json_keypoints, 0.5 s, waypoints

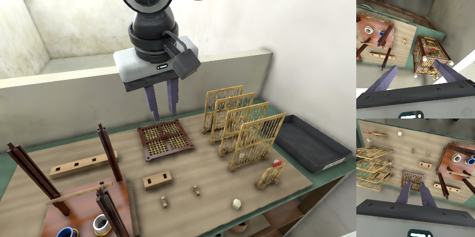R 460 -144 361, 30 -14 -94, 5 99 -13, 31. L 341 383 430, 47 17 -87, -35 94 0, 128. Base. Head -25 37. Camera 149 -37 589, 72 -34 -60, -42 -91 0
{"right": {"points": [424.0, -126.9, 474.5, 458.9, -169.6, 364.8, 461.6, -118.6, 357.9]}, "left": {"points": [284.6, 361.6, 533.8, 315.3, 451.9, 430.1, 366.6, 313.1, 429.9]}, "base": [0.0, 0.0, 0.000], "head": [-0.434, 0.647]}

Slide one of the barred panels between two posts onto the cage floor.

{"right": {"points": [420.8, -241.0, 467.6, 430.6, -300.8, 359.5, 466.3, -251.1, 352.8]}, "left": {"points": [284.4, 361.9, 533.8, 315.0, 452.3, 430.0, 366.4, 313.5, 429.8]}}
